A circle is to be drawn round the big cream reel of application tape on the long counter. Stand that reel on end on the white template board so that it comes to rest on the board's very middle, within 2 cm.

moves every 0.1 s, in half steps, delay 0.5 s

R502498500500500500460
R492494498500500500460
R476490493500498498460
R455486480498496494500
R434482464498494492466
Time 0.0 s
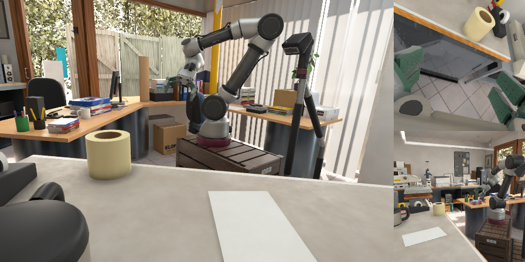C515 R484530508473561426404478517112

R421482446498494492500
R416486429498494492500
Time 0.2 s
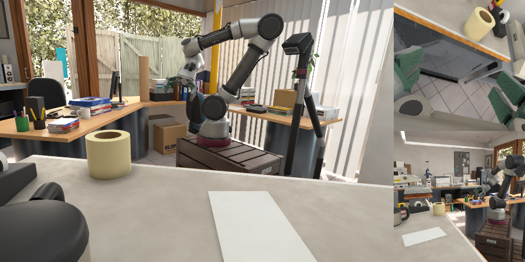C515 R483530507473561426404478517112

R420492416498496492500
R429498408500496492500
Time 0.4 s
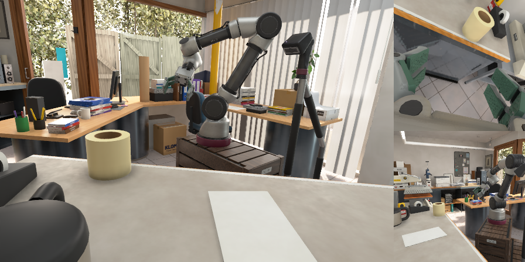C515 R479529506475562426403480516076

R439502401500496492500
R450506395498496494500
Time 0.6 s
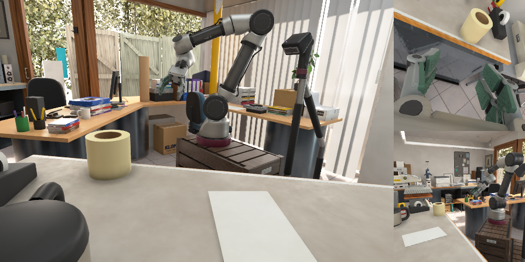C515 R471527501479563425402483513071

R460510390498496494500
R468514388498496494500
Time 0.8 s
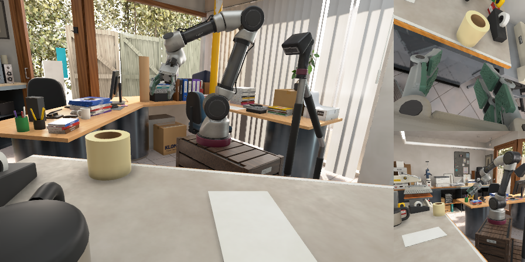C515 R462527492483563425401487511067

R478518387500496494500
R488520385500498496500
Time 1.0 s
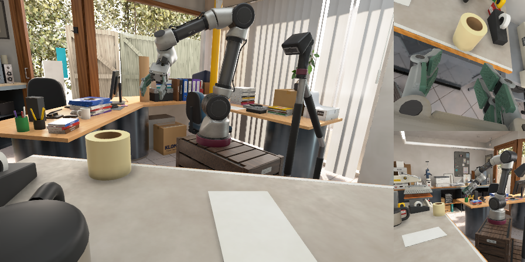C515 R456527482487565425401490509067

R496522386500498496500
R504524388498498496500
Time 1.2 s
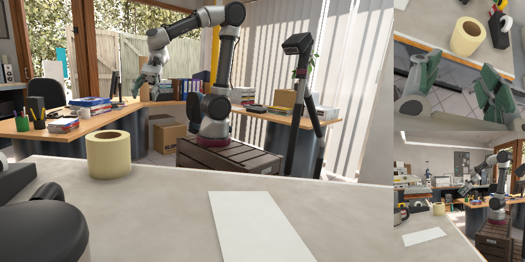C515 R451529471489565425401493507067

R509524400498498496500
R513520415500498496500
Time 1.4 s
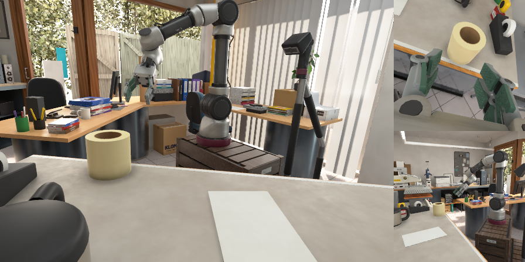C515 R448531460493566425400495506067

R513514437500498498500
R512510457
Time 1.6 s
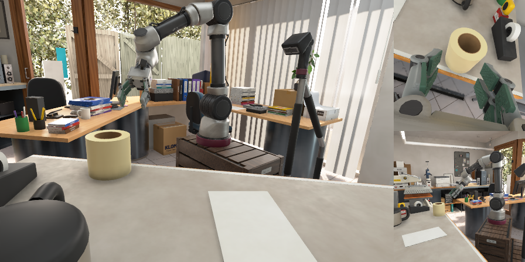C515 R447533448494566425400497505067

R507504476
hold
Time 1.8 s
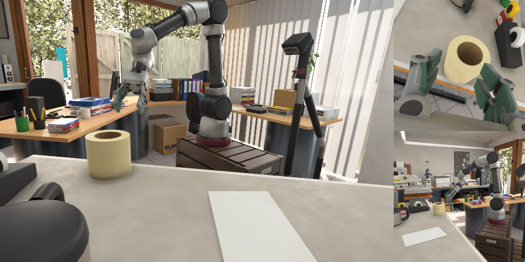C515 R448536437496566425400498504067

hold
hold
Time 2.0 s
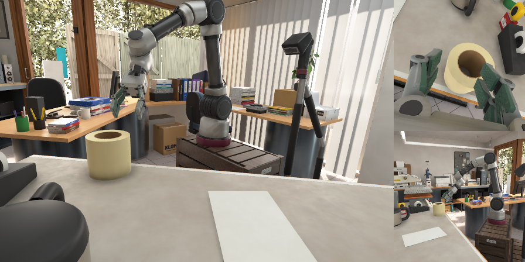C515 R449538430498567426400500503067

hold
hold
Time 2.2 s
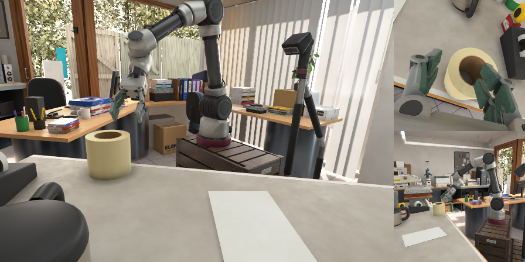C515 R449539427497567426400500503067

hold
R504496502
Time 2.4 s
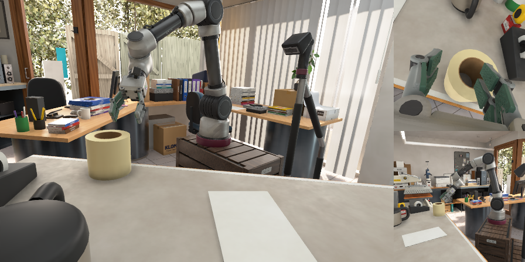C515 R449539427497566425400499503067

R504494502
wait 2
R502498498
R503504488
R503514476
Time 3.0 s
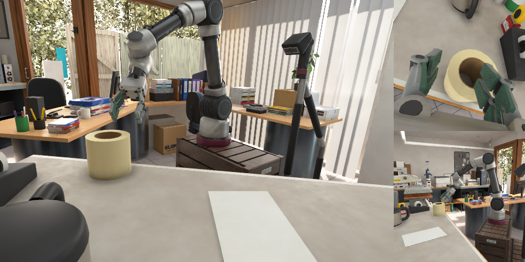C515 R450539427497566425400500503067

R504526464500498498500
R504532460
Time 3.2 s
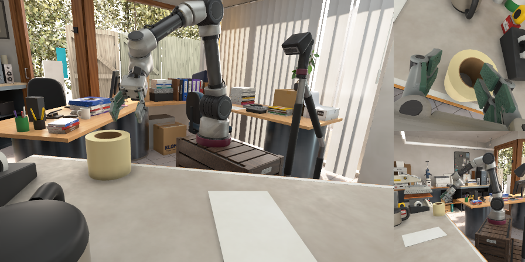C515 R450539427497566425400500503067

R506532466
R505526478
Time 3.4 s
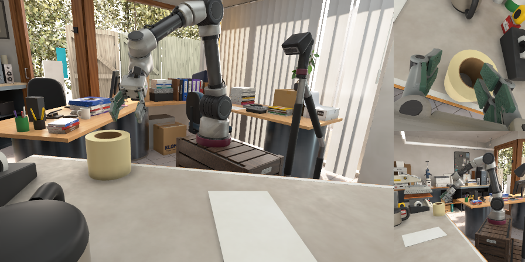C515 R450539426497566425400500503067

R501522486
R501518488
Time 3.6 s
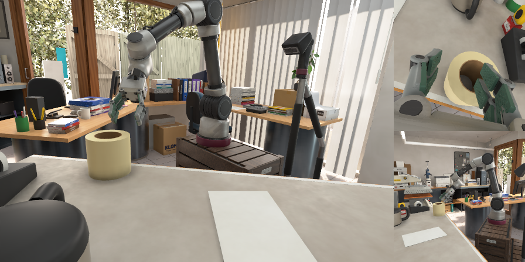C515 R450542422498567425400500503067

R503518490
R502514492
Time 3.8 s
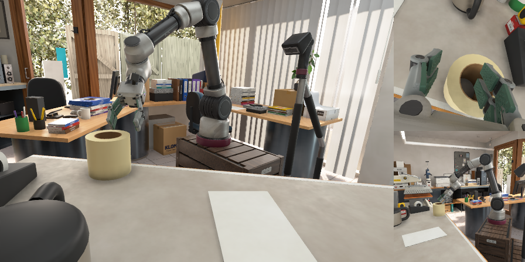C515 R450545418499567425400501502067

R502508496
hold
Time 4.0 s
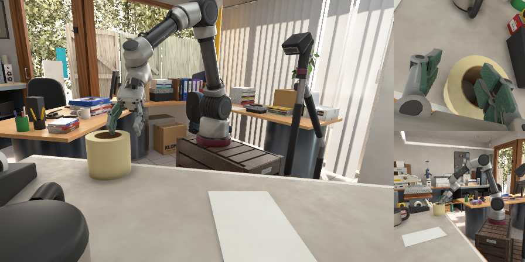C515 R450548417499566425400500502067

hold
R502496502500500500460
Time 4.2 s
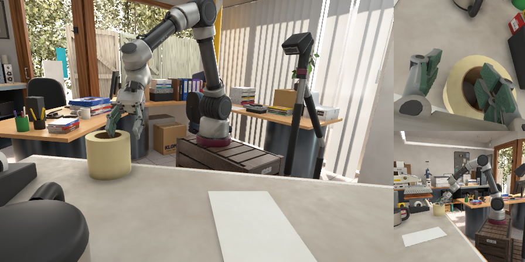C515 R450550415499566425400500502067

R502496502500500500460
R502498502500500500460
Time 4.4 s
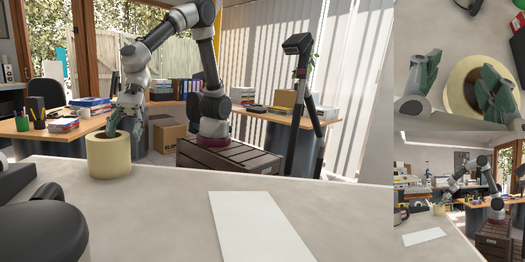C515 R450551415499566425400501502067

R502498500
R502498500500500500460
R502496500500500500460
R502498502500500500490
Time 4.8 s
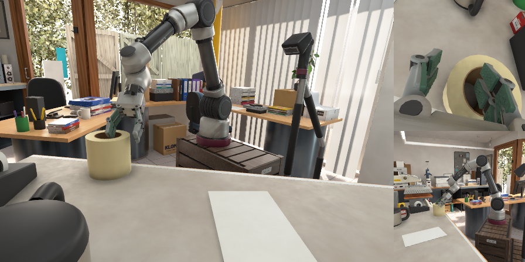C515 R450551415499566425400501502067

R502498502500500500490
R502498502500500500490
